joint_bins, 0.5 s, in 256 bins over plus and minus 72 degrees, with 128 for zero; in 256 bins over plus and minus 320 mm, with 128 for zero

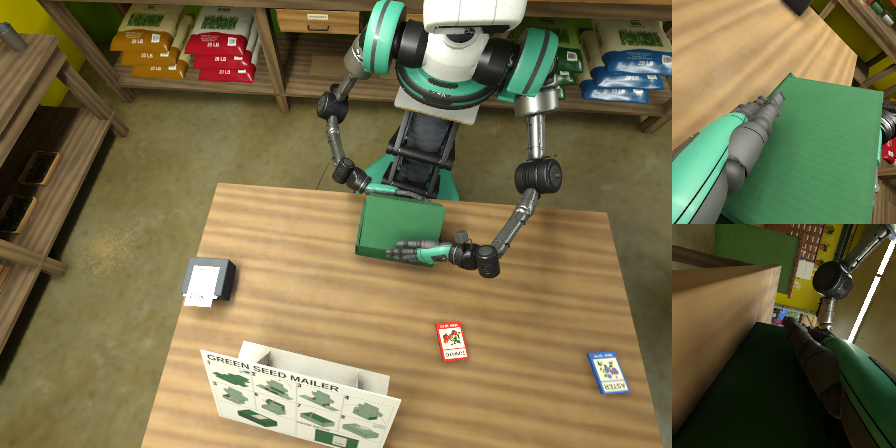R joints 24 28 -23 109 93 -56 -124, 504 -6 841, 69 60 -41, -58 80 19, 28, tips 56 104 75, 26 141 100, 4 153 102, -17 146 96, -40 125 81. L joints 68 26 -42 65 102 -90 19, 540 54 888, -75 -52 -42, -66 62 42, 31, tips 56 -104 74, 27 -146 94, 5 -154 101, -17 -145 97, -40 -123 85. Torso joints 179. Base. Camera 959 0 1778, -37 -17 -91, -35 94 -4

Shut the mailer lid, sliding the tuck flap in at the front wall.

138 133 122 125 127 116 174 75 128 128 128 128 128 128 128 128 128 128 127 129 128 128 128 128 128 128 128 128 128 128 81 128 128 128 128 128 129 128 128 128 128 128 128 128 129 129 128 128 128 128
